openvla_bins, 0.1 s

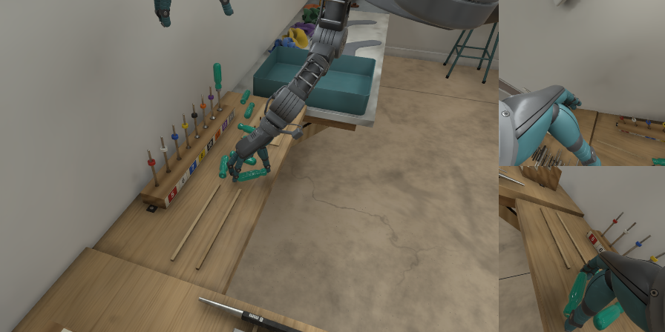R 5 19 968, 0 76 65, -95 20 -23, 85, tips 15 -5 125, 24 99 126, 6 91 125, -10 43 55. L -93 -271 586, 0 76 65, 92 -25 29, 96, tips 15 12 123, 21 -106 124, 4 -106 125, -13 -107 122. Base. Camera 667, 0 -76 -65

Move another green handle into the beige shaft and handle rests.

128 128 128 128 128 128 186 128 128 128 128 128 128 128 128 128 128 128 128 128 128 128 128 128 128 255 128 128 128 128 128 128 128 128 128 128 128 128 128 128 128
